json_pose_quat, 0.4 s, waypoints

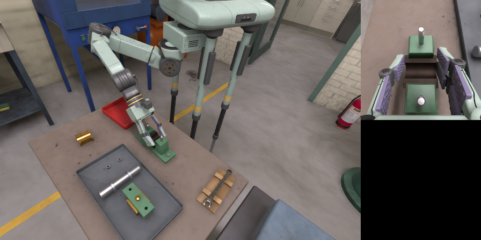R 483 365 60, -20 69 -69, 96 28 0, 53. Base. Camera 687 808 620, -42 -60 -69, -86 50 8
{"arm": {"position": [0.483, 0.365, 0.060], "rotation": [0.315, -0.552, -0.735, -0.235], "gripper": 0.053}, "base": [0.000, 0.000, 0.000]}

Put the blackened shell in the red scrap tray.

{"arm": {"position": [0.485, 0.359, 0.135], "rotation": [0.315, -0.553, -0.735, -0.233], "gripper": 0.044}}
